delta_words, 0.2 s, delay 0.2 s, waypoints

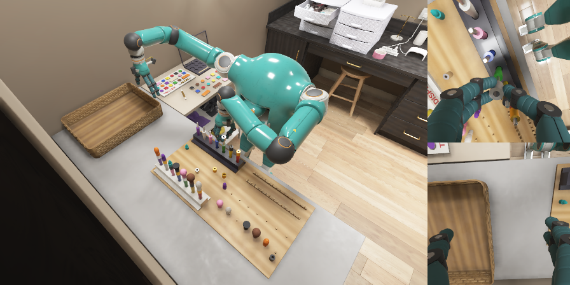R -348 690 942, 0 100 0, 74 0 -67, 126, tips 0 -75 146, 12 74 147, -12 74 147. L 31 797 706, -2 100 -4, 93 3 37, 9, tips 0 13 145, 12 -11 147, -12 -14 146. Base. Camera 955, -2 76 64, 100 2 0

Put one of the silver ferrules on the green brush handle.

R right 0 tipaway 0i500500500m500500500 L down 17 tipaway 0 close 9t500492497i500506498m500507498 B500500500
